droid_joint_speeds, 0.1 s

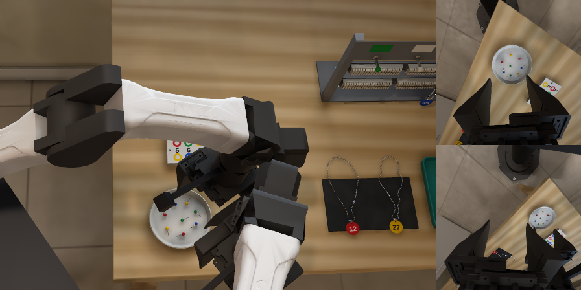R joints 36 26 83 71 90 35, 327 -72 170, 0 -1 -100, -2 100 -1, 75. L joints 31 52 62 74 86 32, 391 66 78, -16 2 -99, -3 100 3, 73. Camera 123 -159 1160, 31 25 -92, 79 -60 11

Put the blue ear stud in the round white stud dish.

[0.00, 0.00, 0.00, 0.00, 0.00, 0.00, 0.00, -0.27, -0.68, 0.56, -0.17, 0.17, -0.21, 0.00]
